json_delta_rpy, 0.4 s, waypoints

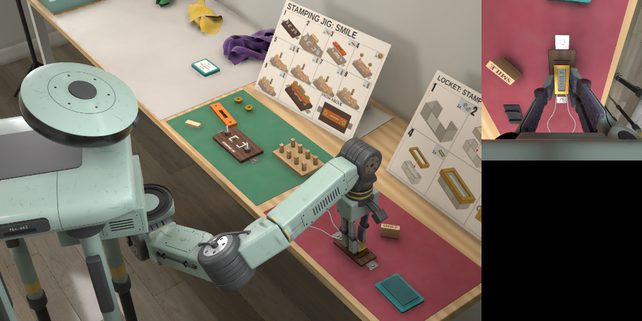R 700 -161 39, 1 0 -100, -91 -40 0, 25. Base. Camera 294 -1256 1199, 10 78 -62, 98 -18 -6

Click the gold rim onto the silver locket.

{"arm": {"position": {"x": 1.0, "y": -0.2, "z": -7.2}, "rotation": {"roll": 0.1, "pitch": 0.3, "yaw": 0.0}, "grip": 0.11}, "base": {"forward": -0.1, "left": 0.2, "turn_left": 0.0}}
